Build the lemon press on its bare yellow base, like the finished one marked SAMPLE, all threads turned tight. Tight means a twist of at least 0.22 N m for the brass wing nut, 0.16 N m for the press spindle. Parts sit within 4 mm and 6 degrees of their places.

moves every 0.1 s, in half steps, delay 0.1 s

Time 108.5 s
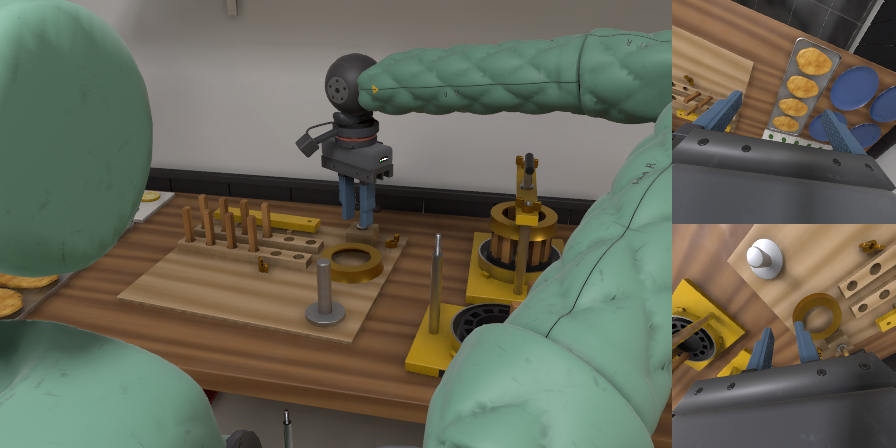C525 R497608489500600500427501568030e589535403 L373567486500600500401500514110e281550408

R407498562502474500500e408514582
R405498564502474500500e402516579
R407500562500472500500e400524575
R407500562500472500500e397526571
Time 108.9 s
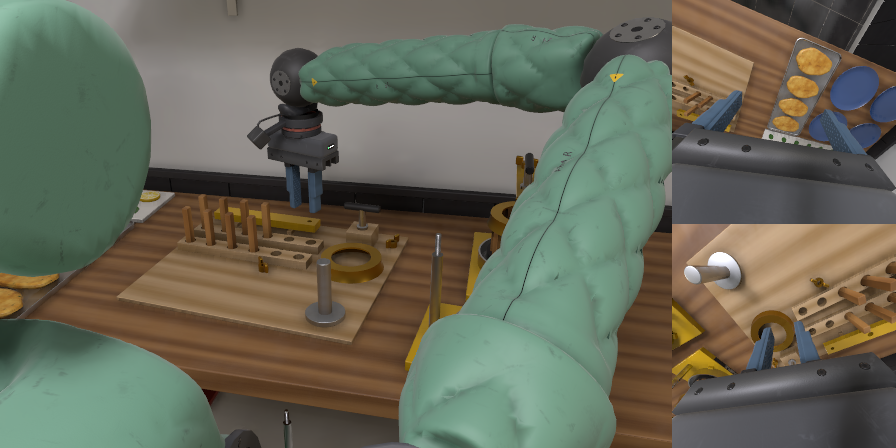C525 R476609503501600499414501552030e569537418 L373567486500600500401500514110e281550408

R411500562502474502500e397526565
R421502554502476502500
R436508543502480500500
R461520526502488500500
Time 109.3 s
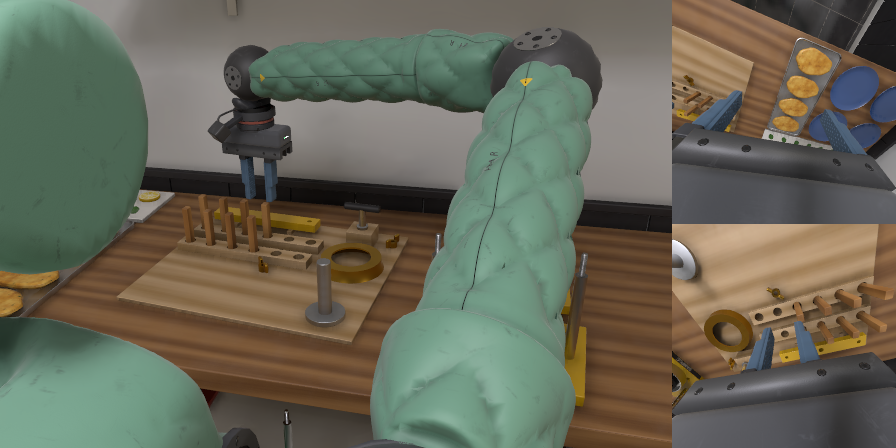C525 R459610514500600499407500537030e554540427 L373567486500600500401500514110e281549408

R483530511
R498522502
R502512498
R502504496
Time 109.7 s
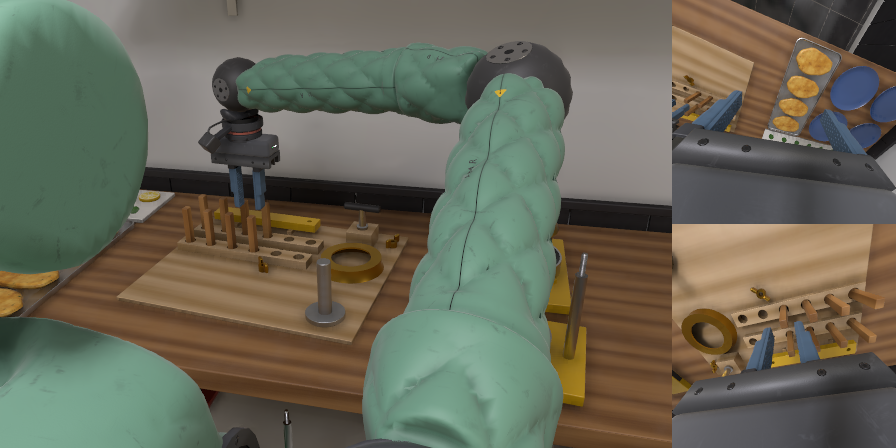C525 R455615517500600500406500534030e548544431 L373567486500600500401500514110e281549408

R500502496
hold
R502498498
hold
